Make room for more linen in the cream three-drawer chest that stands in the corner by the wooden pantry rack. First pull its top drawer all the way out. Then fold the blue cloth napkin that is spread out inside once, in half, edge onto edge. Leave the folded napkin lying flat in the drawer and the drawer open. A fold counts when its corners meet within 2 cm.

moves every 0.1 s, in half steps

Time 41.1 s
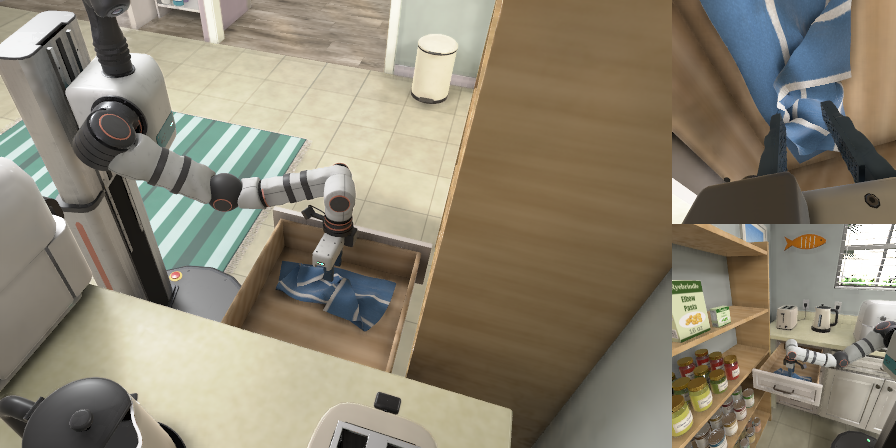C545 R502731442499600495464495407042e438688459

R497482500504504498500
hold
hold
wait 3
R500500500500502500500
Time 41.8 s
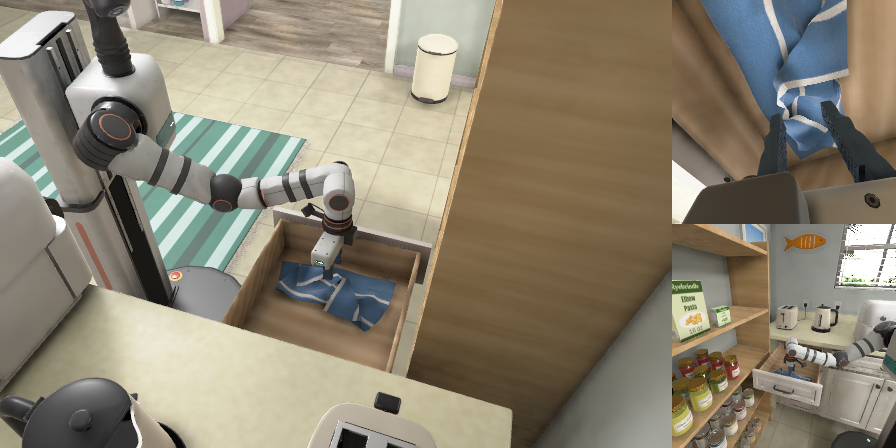C545 R501730442499600496463496407042e438688459

hold
hold
hold
R491504486501500499489
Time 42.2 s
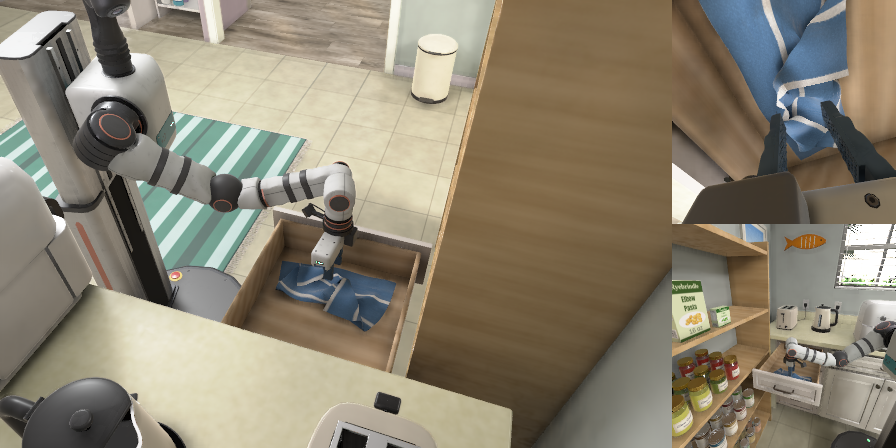C545 R502730442499600497462497408042e438688458

R482510469501502499471
R475514454503504500500
R472516445504506498460
R474522450503506497473
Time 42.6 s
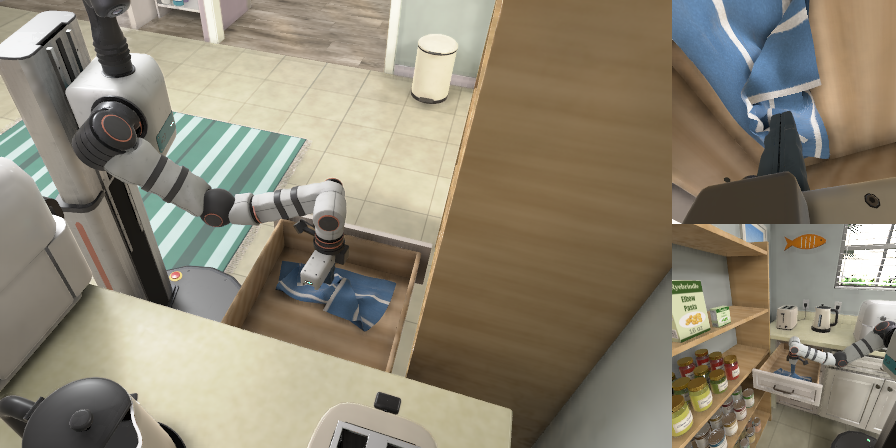C545 R496734431500600499458500409000e434693452

R478530459501504499500
R487538476
R496540490
R510530493499498499500
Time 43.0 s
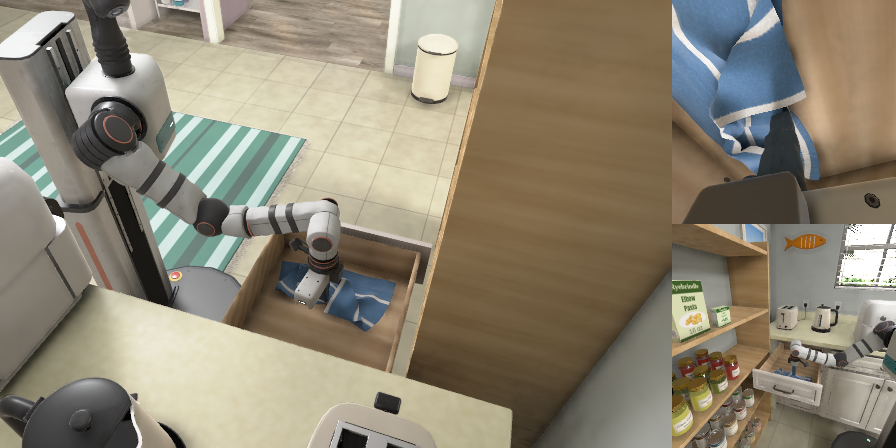C545 R495743426500600500458500409000e431696447

R522516491498494496500
R531504491498492493500
R535498492497492492500
R537496496495490487500
